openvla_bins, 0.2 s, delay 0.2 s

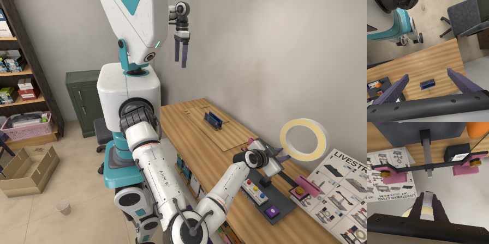R 423 136 688, 84 2 54, -36 -73 58, 26. L -19 -353 964, -6 83 56, -31 -55 78, 128. Base. Camera 720, 6 -83 -56

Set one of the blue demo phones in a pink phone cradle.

129 130 137 114 132 111 34 128 128 128 128 128 128 255 128 128 128
